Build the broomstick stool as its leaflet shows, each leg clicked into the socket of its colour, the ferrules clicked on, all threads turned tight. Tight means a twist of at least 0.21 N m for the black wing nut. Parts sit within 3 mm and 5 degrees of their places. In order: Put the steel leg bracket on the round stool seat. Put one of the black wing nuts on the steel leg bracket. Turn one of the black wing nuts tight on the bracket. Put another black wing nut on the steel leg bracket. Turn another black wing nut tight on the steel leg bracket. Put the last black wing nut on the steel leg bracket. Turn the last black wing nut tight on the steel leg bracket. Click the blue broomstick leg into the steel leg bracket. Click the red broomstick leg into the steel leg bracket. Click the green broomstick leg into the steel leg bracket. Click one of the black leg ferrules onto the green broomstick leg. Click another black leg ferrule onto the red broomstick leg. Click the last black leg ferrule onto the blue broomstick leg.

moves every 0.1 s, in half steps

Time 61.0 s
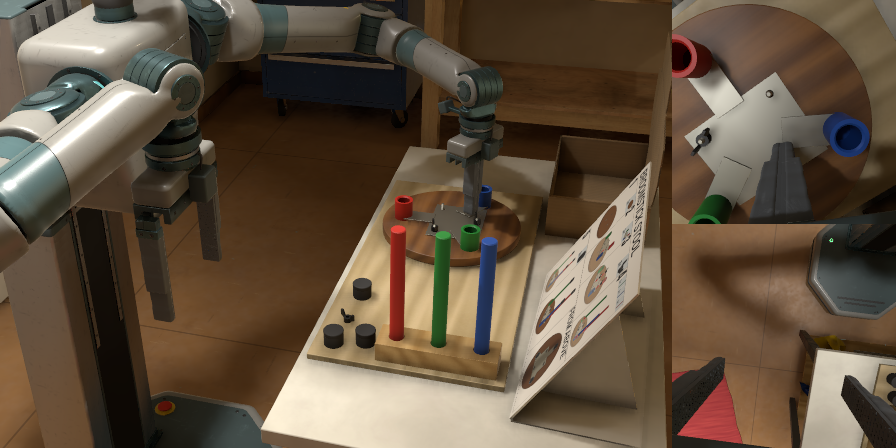C530 R451659483500600500529500596128e392622430 L565726649499600500567501574000e514651717

L560498468
L540498446
L513498436
L481498440
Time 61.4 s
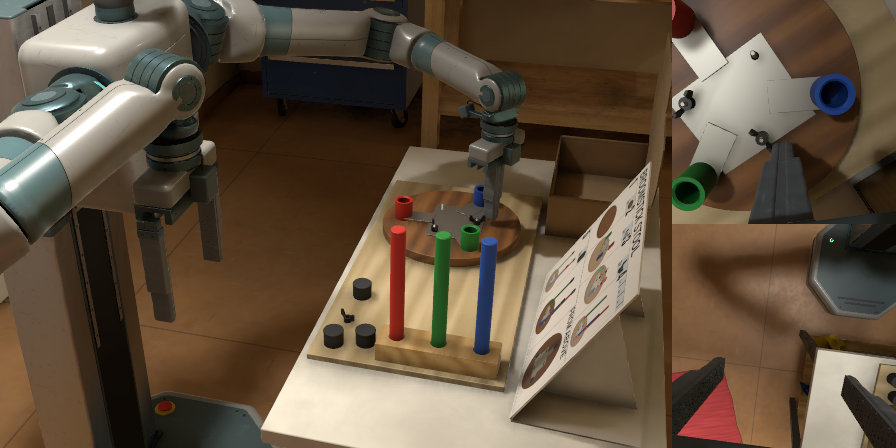C530 R451659483500600500529500596128e392622430 L573726642499600500567501574000e520651708

L457496450
L438498475
L432498503
L438500533
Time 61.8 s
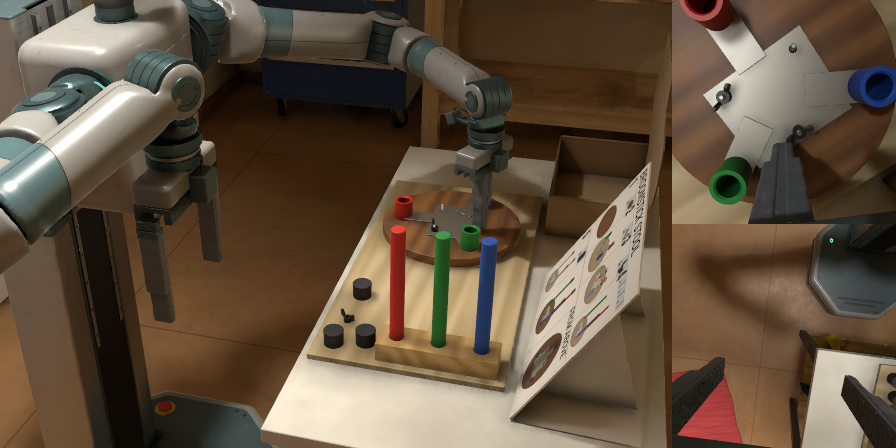C530 R451659483500600500529499596128e392622430 L565726636500600500567500574000e520652708

L453500554
L481500565
L510498564
L538498546
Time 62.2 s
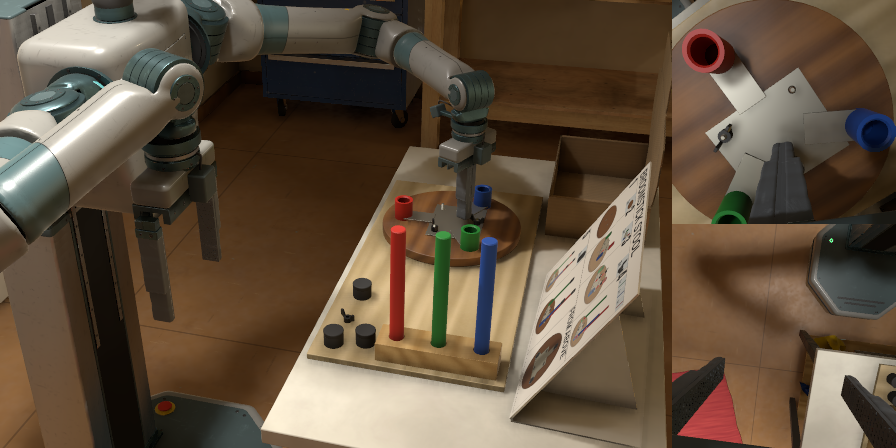C530 R451659483500600500529499596128e392622430 L560726645500600500567500574000e514651717

L553498525e512492488
L542492508
L524484499
L504478496
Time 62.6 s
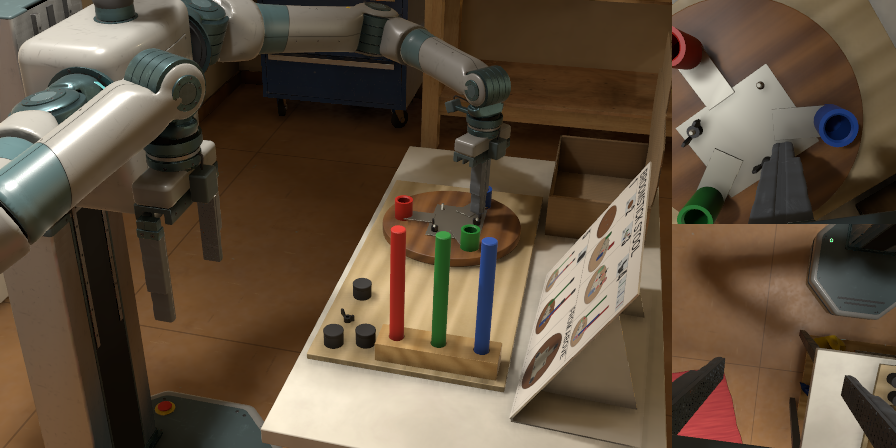C530 R451659483500600500529500596128e392622430 L567725649499600500567501574000e515650715

L497476490501500497540
L494480479499500498540
L493488472500500500540
L493494472500500500511
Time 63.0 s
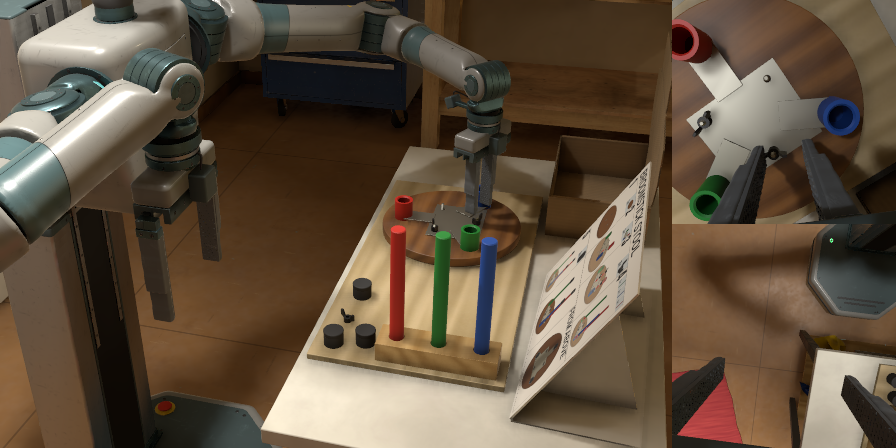C530 R451659483500600500529500596128e392622430 L567722645500600500567500574040e516649714

L494498479
L496498487
hold
hold
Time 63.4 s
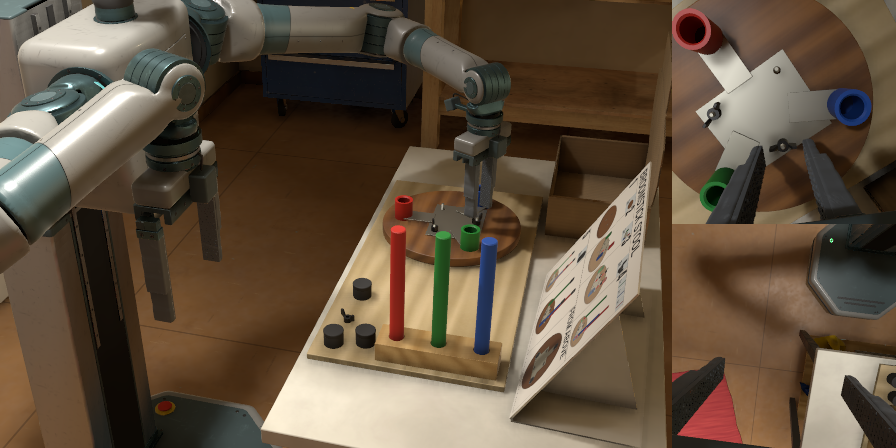C530 R451659483500600500529500596128e392622430 L566722642500600500567500574042e518649712

hold
L498510501500502500500
L497524499
L497532499500504500500
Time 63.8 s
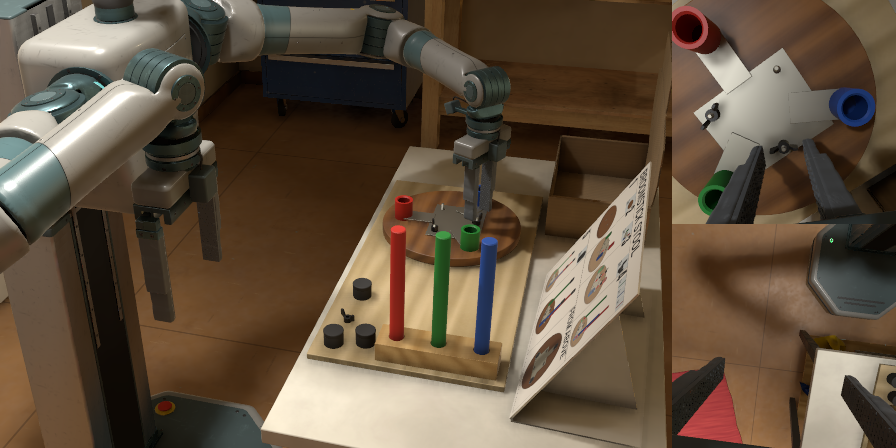C530 R451659483500600500529500596128e392622430 L566724642500600500567500574042e518650712

L498530501500502500500
L499520503
L498510501
hold
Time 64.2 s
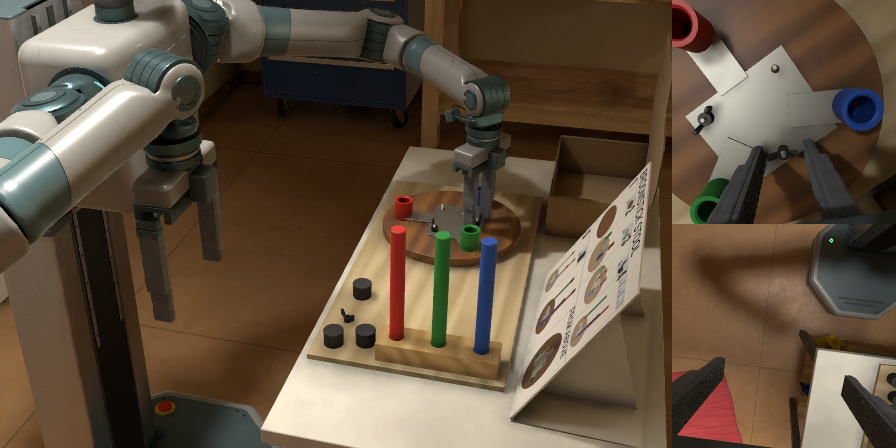C530 R451659483500600500529500596128e392622430 L566728642500600500568500573042e517652711

hold
L498498501500500500460
L498498501500500500460
L498498501500500500469
hold
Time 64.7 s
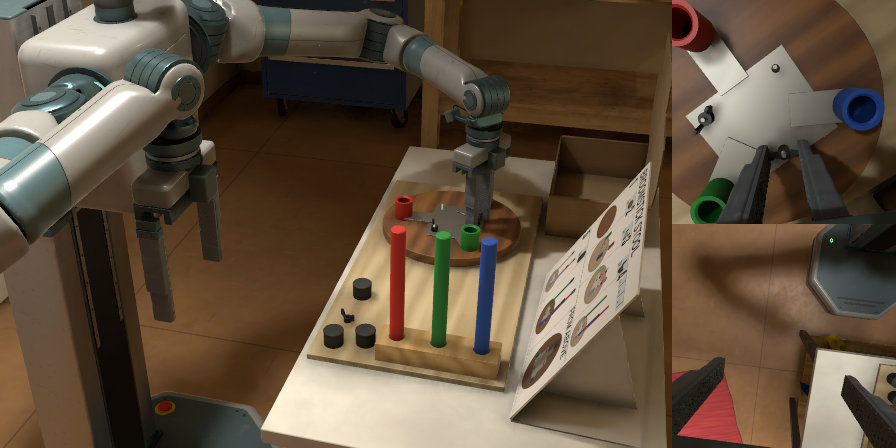C530 R451659483500600500529500596128e392622430 L566728642500600500568500573031e517652711

L498498501500522500500
L498498501500558500500
L498498501500592500500e504490498
L498498501500610500500
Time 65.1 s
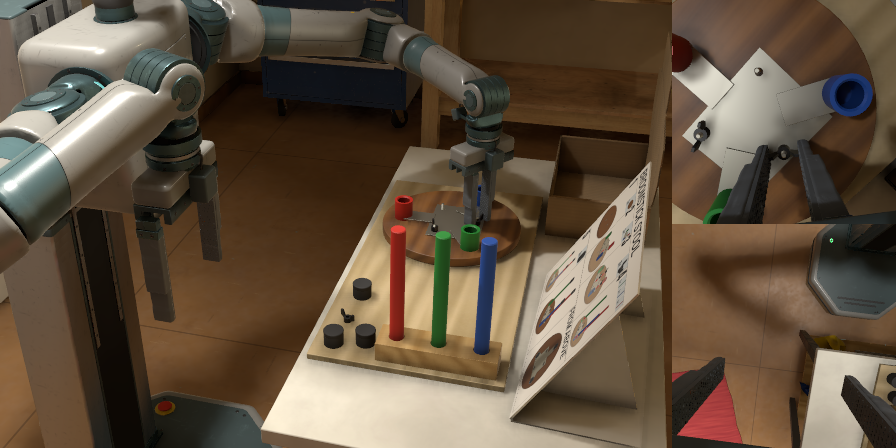C530 R451659483500600500529500596128e392622430 L566728642500600500586500552031e517652711

L498498501500616500500
L498498501500616500500
L498498501500616500500
L498498501500616500500e504488498
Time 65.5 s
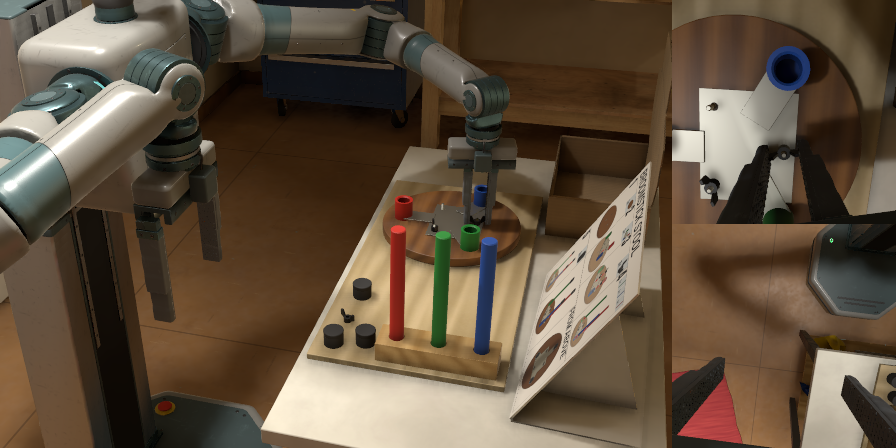C530 R451659483500600500529500596128e392622430 L566728642500600500599500484031e518650711

L498498501500604500500
L498498501500582500500
L498498501500562500500
L498498501500550500500
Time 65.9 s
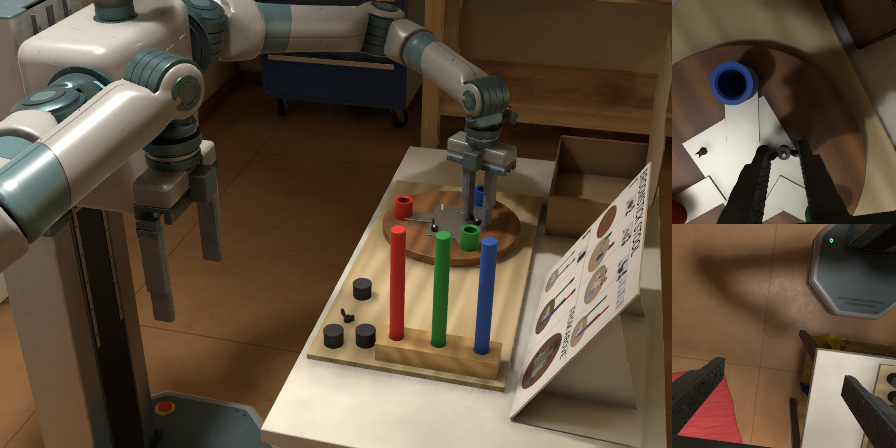C530 R451659483500600500529500596128e392622430 L566728642500600500577500436031e518649712

L498498501500546500500
L500498500500546500500
L500498500500546500500
L500498500500548500500
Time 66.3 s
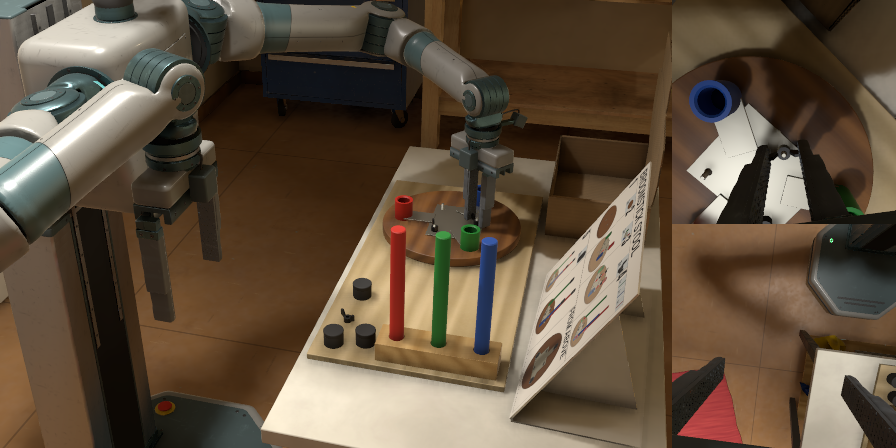C530 R451659483500600500529500596128e392622430 L566728642500600500556500417031e518648711

L500498500500540500500
hold
hold
hold
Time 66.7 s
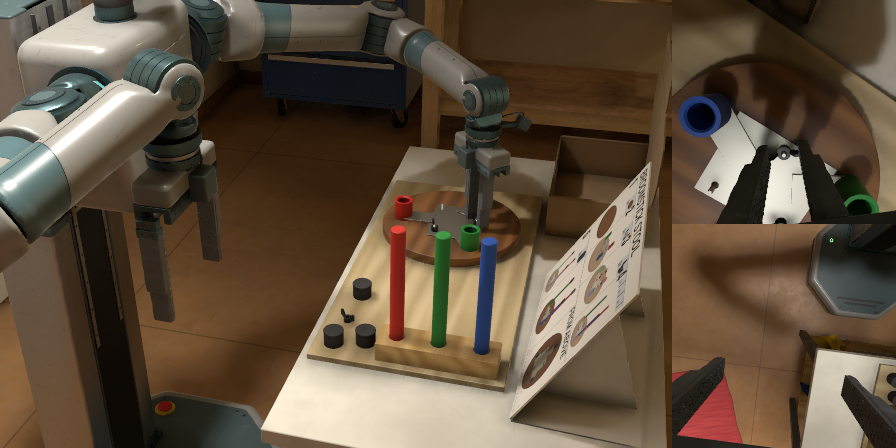C530 R451659483500600500529500596128e392622430 L566728642500600500542500409031e518648711

hold
L500498500500502500511
hold
L498498501
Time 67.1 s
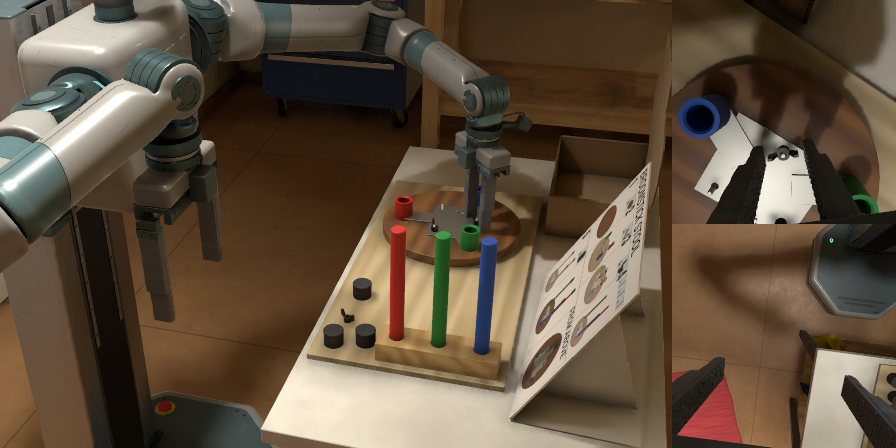C530 R451659483500600500529500596128e392622430 L566728642500600500541500409042e518648711

hold
L496486502
L496466500
L483442484
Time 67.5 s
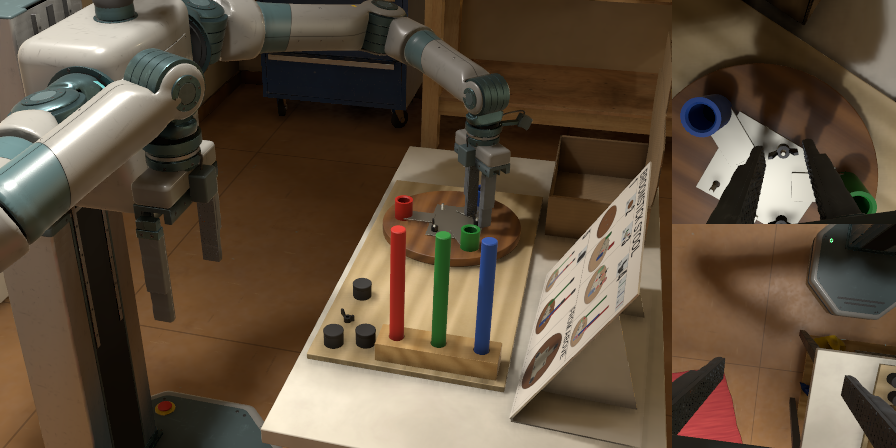C530 R451659483500600500529500596128e392622430 L566726642500600500541500409042e518647712

L460426460500496500500e512468492
L434434430500490500500
L411466406500482500500
L396496389501476502500
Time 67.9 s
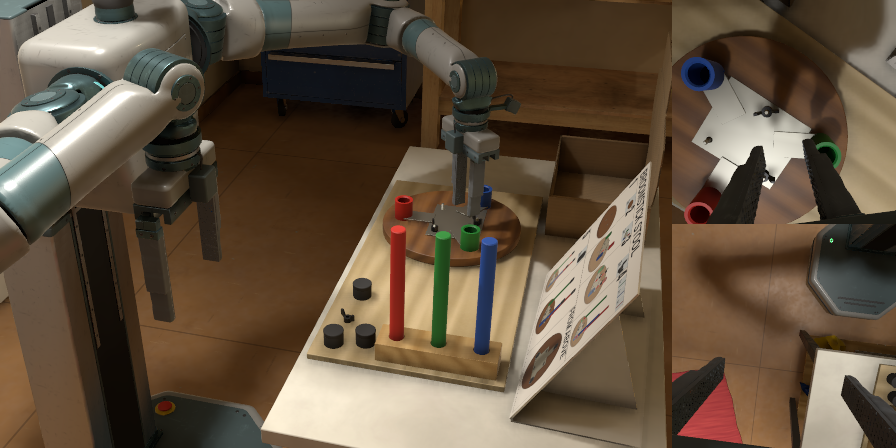C530 R451659483500600500529500596128e392622430 L557715632501600500546500411042e521643709

L390514383498472501500
L388520382498470501500
L388522383498468501500e537532403
L388520382499468503500
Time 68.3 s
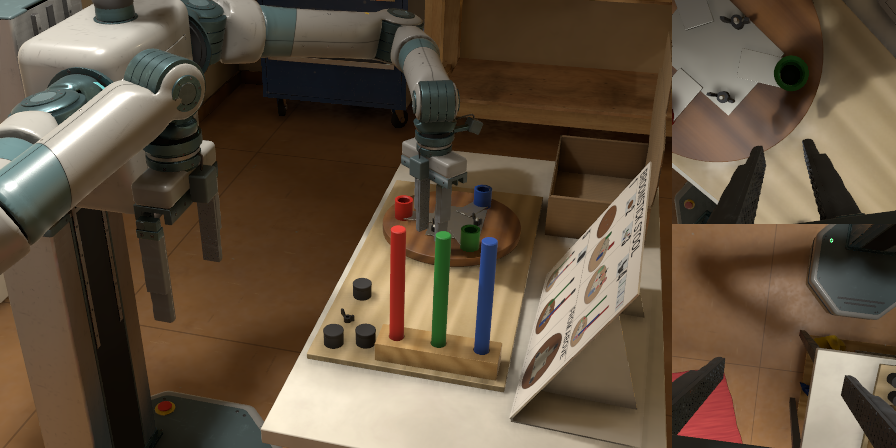C530 R451659483500600500529500596128e392622430 L538718611501600500561500420042e527649695

L388520382501468502500
L388520382500470500500
L388520383500470500500
L392520386498474501500
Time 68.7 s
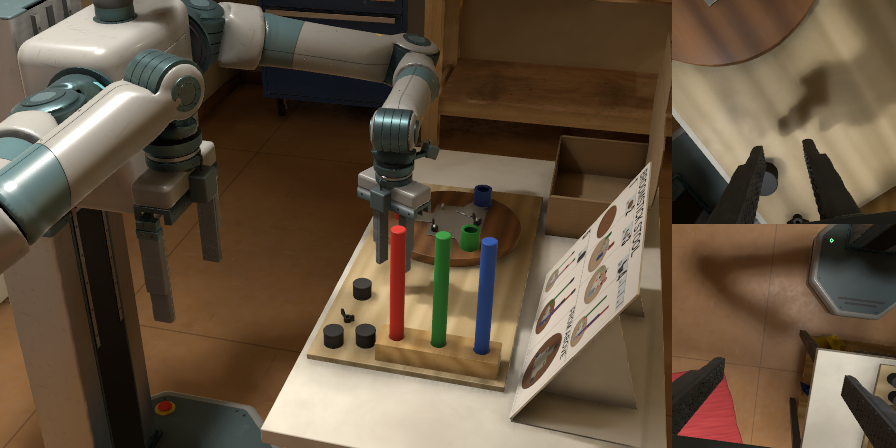C530 R451659483500600500529500596128e392622430 L519722590501600501574500433042e533656673

L397520392498480501500
L412516408498486501500
L431512429
L455506455
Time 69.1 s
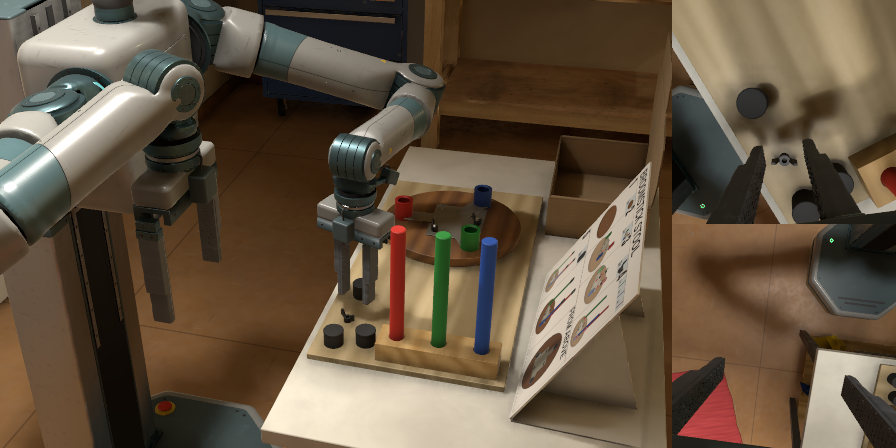C530 R451659483500600500529500596128e392622430 L503725572500600501581500441042e533663651

L476502478
hold
hold
hold
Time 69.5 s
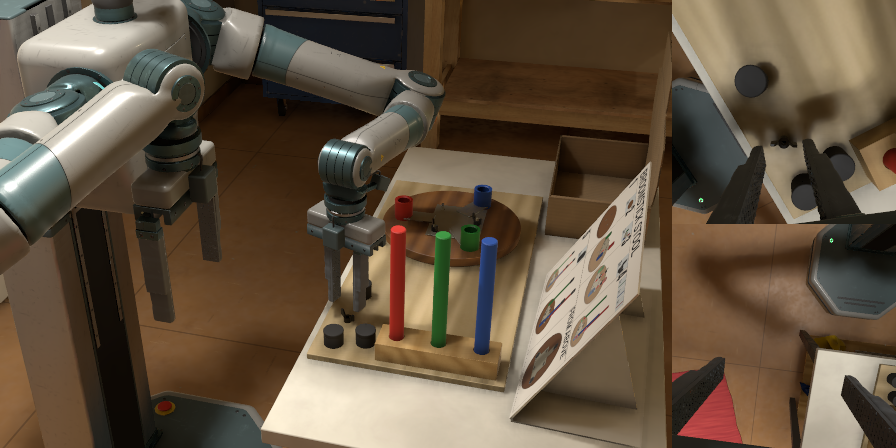C530 R451659483500600500529500596128e392622430 L500726569500600500581500441042e532664647

hold
L499518503500522500500
L500538504500540500500
L500546504500536500500
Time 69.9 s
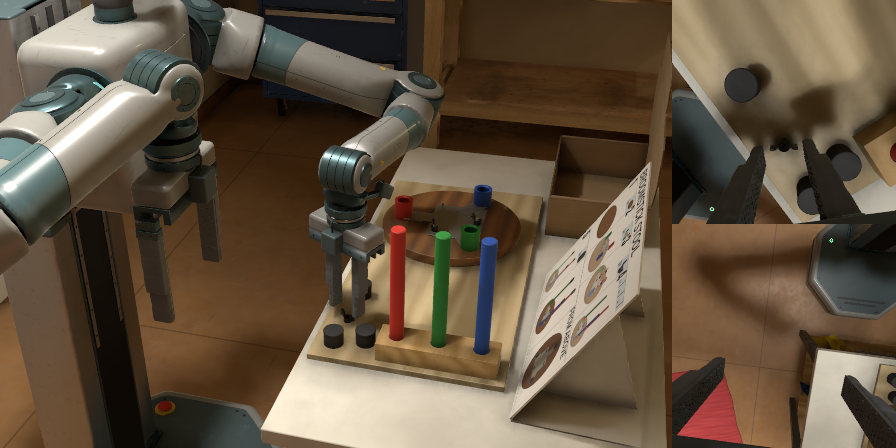C530 R451659483500600500529499596128e392622430 L500730569500600500572500430042e532665648

L502538504499520498460
L499522503497506499460
L499510503497502499467
L499508503500500500500
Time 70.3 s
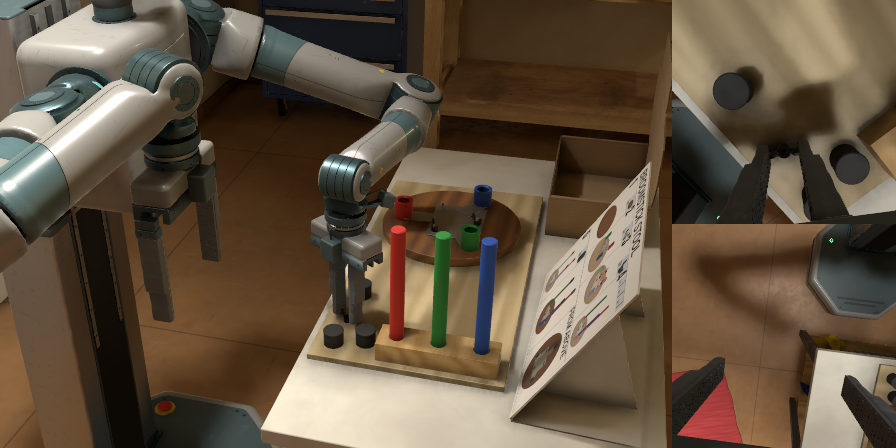C530 R451659483501600500529500596128e392622430 L500733570500600499568499427031e531666649

hold
hold
hold
hold
L502488504
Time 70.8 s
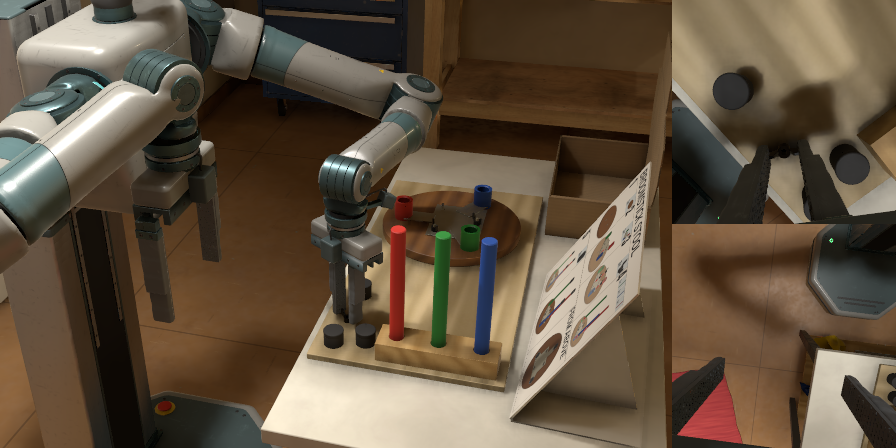C530 R451659483500600500529499596128e392622430 L500733570500600500568500426031e531666648

L505464511500496500500
L519434533500484500500
L533418562500466500500
L547434590500436500500
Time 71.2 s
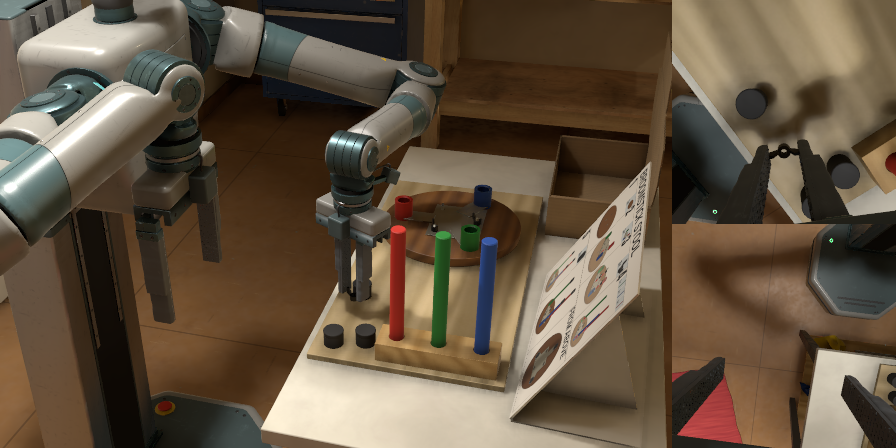C530 R451659483500600501529499596128e392622430 L504723576500600500577500436031e533661653

L558462607500408500500
L558486607501392502500e486494625
L555496602501384502500
L553498594500384500500
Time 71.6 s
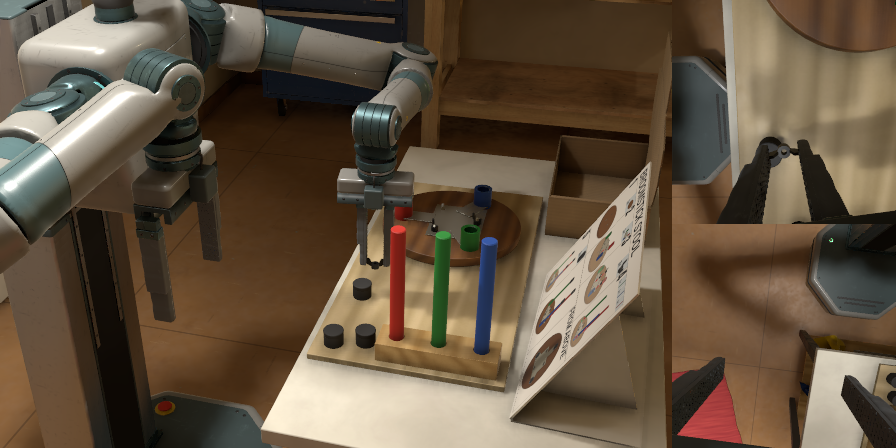C530 R451659483500600500529499596128e392622430 L514720594499600499600501495031e531659675

L552498590502382499500
L550500591502382499500
L550500591502382499500
L550500591500382500500
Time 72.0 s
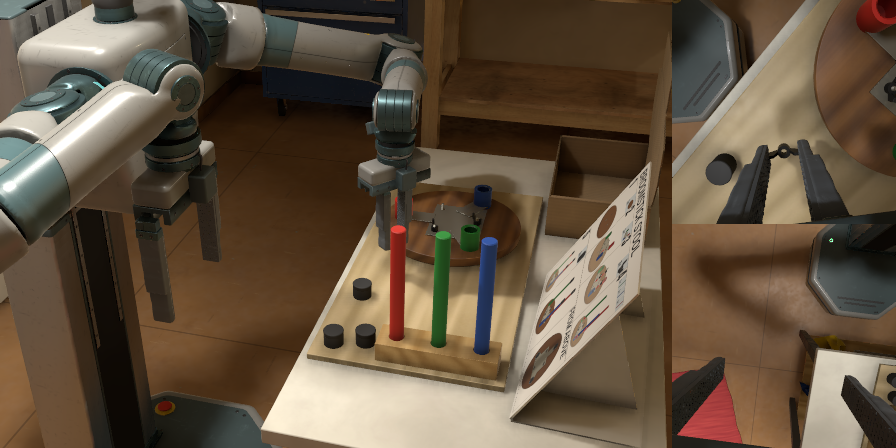C530 R451659483500600501529499596128e392622430 L523720610500600500578500562031e525660692

L550500591500382500500
L551498593500382500500
L550498591502382499500e459488579
L550498591502382499500e460484571
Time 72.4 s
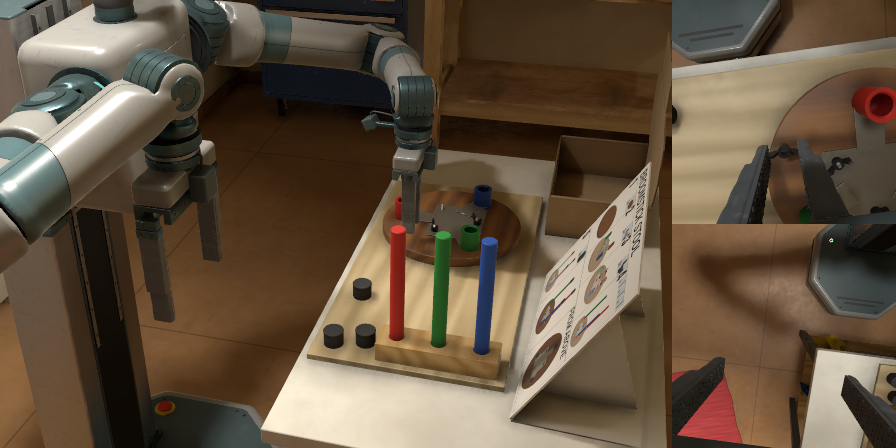C530 R451659483500600500529499596128e392622430 L532720626500600500518500598031e518659708

L550500591502384499500e460484567
L555500598500384500500e455484567
L558500603499386498500
L562498612499400498500
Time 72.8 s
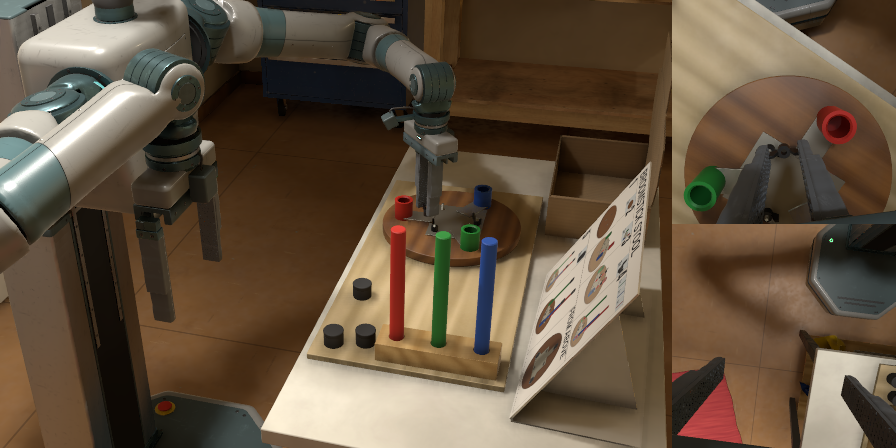C530 R451659483500600500529499596128e392622430 L542720643500600500450500587031e510656720

L562498612502422499500
L552498595502452499500
L537498571502476499500
L520498539
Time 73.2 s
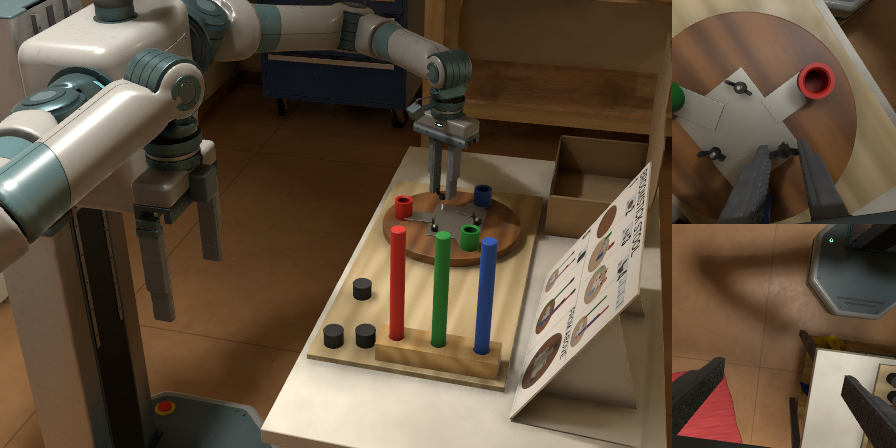C530 R451659483500600500529500596128e392622430 L551720659500600500427500569031e503653728

L509498518
hold
L500498500500500500500
hold
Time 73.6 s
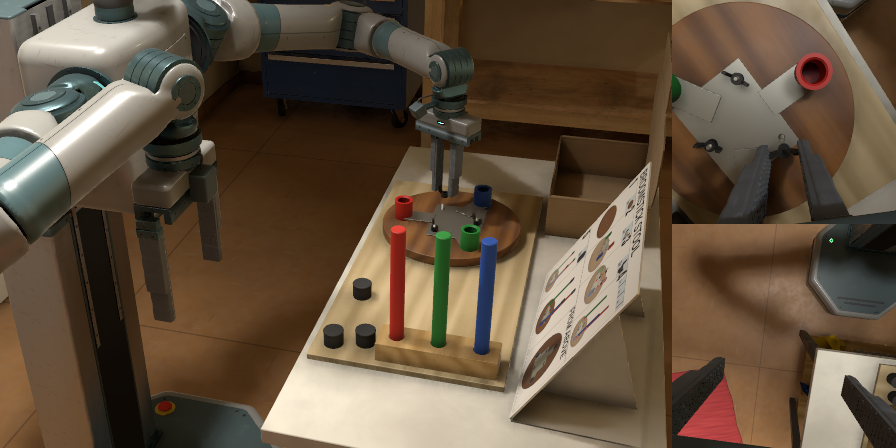C530 R451659483500600500529500596128e392622430 L552720660500600500427500569031e502653729

L497500499
L497502499
L496508497
L496510496
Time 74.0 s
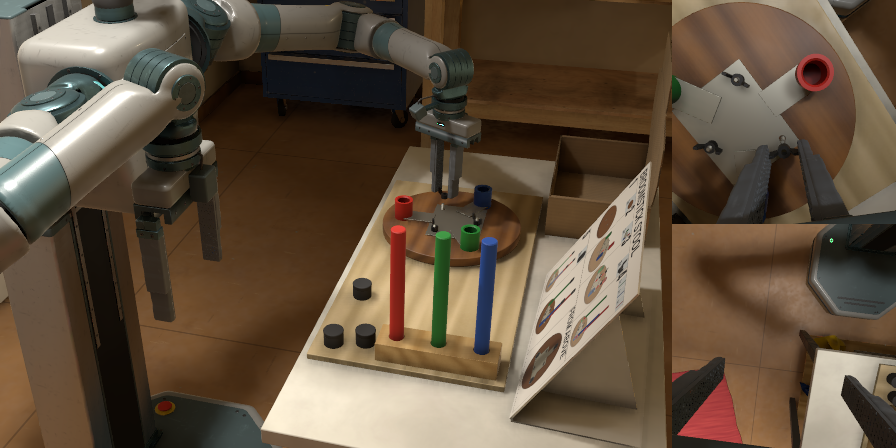C530 R451659483500600500529500596128e392622430 L551721659500600500427500569031e502653729

L496512496
L496512496
L496512497
L497512499
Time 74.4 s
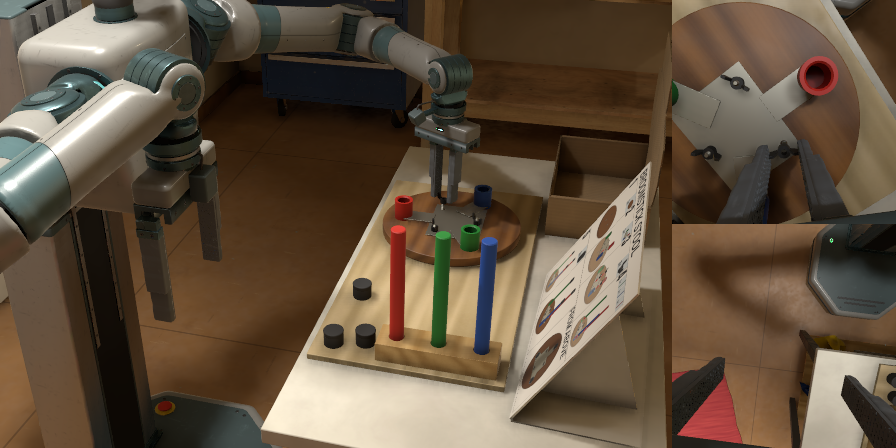C530 R451659483500600500529500596128e392622430 L551723659500600500427500569031e502654728

L498510501
L498510501
L500514500
L500498500
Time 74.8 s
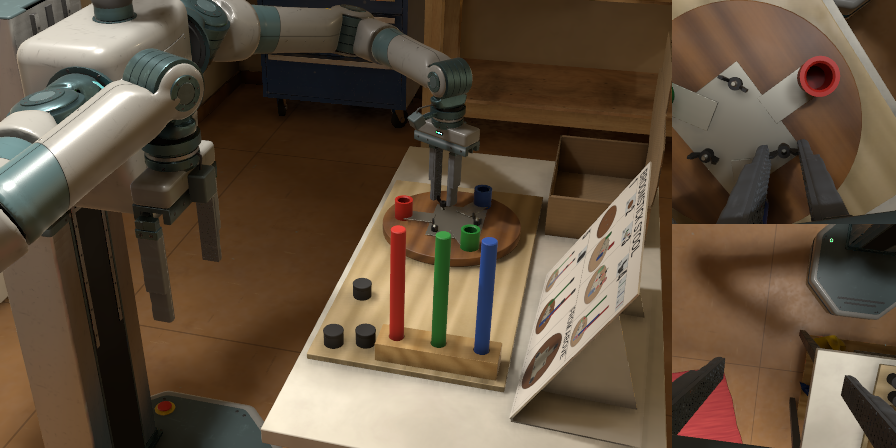C530 R451659483500600500529500596128e392622430 L551725659500600500427499569031e502655728

L500490500
hold
hold
hold
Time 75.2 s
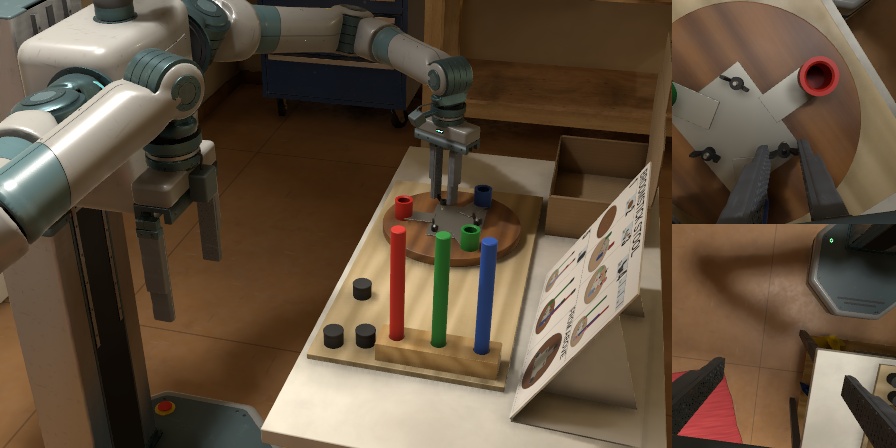C530 R451659483500600500529500596128e392622430 L551723659500600500427500569031e502654728

hold
L499490503
L500482504
L501478506
L502480508
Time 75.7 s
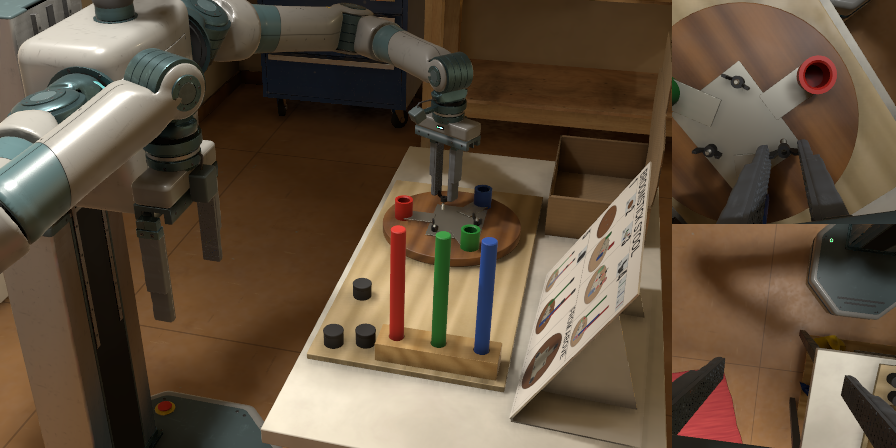C530 R451659483500600500529500596128e392622430 L551721659500600500427500569031e502654729

L501486506
hold
hold
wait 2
L497502499
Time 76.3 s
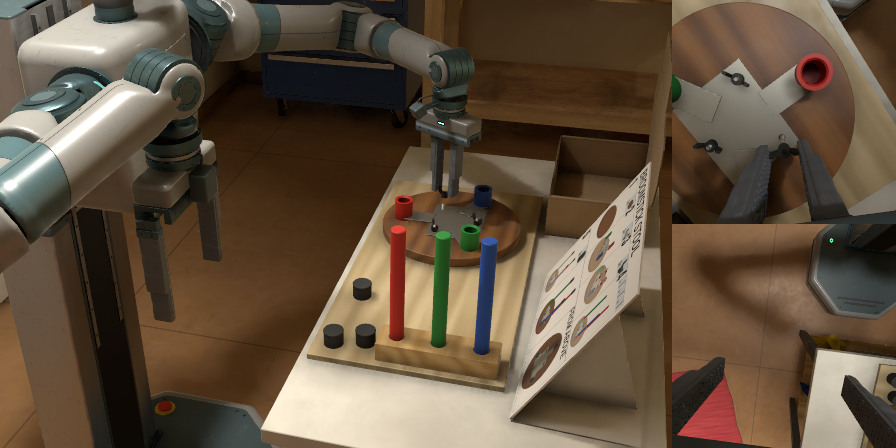C530 R451659483500600500529500596128e392622430 L551720660500600500427500569031e502653729

L496506497
L496510496
L497512495
L498512496
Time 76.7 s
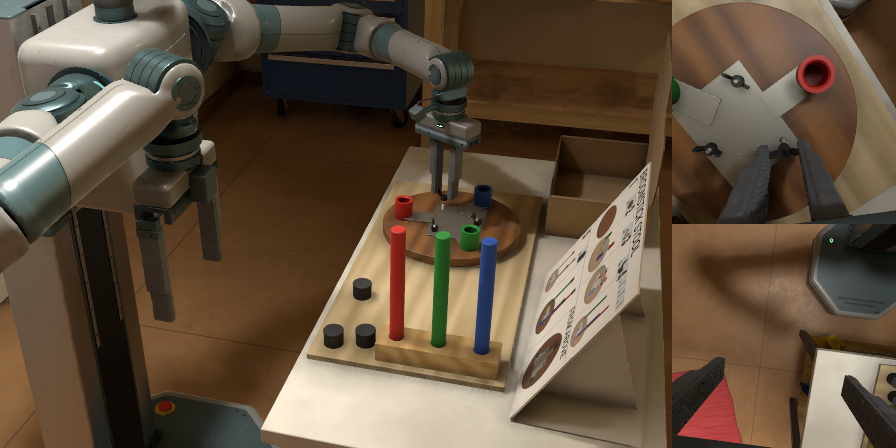C530 R451659483500600500529500596128e392622430 L551721659500600500427500569031e502654728

L497512499
L498512501
L498512501
L498512501
